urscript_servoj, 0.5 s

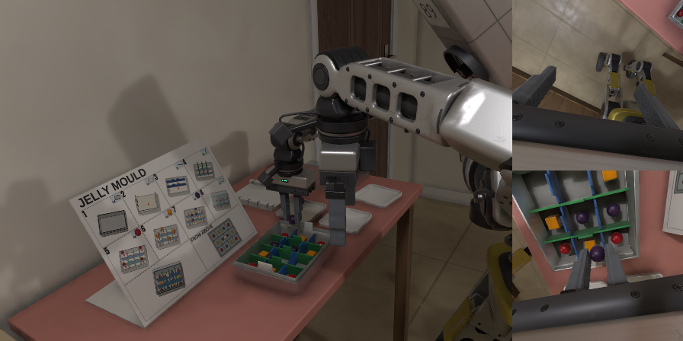R joints 86 30 -90 93 -94 89 -12, 463 -108 94, 0 -1 -100, 97 -25 0, 21. L joints -4 120 34 124 -49 95 -134, 288 282 315, 0 0 -100, 0 -100 0, 110. Torso joints 402. Base. Camera 211 890 647, 29 -88 -38, -96 -28 -8
servoj([1.5021, 0.5265, -1.5719, 1.6307, -1.6332, 1.5480, -0.2164]) # right
rq_move(207) # right
servoj([-0.0735, 2.0860, 0.6014, 2.1560, -0.8629, 1.6584, -2.3445]) # left
rq_move(0) # left
set_torso([0.402])
set_base([0.000, 0.000, 0.0000])

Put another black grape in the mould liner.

servoj([1.4953, 0.2562, -1.5647, 1.4287, -1.6389, 1.5483, -0.1189]) # right
rq_move(211) # right
set_base([0.000, 0.000, 0.0002])
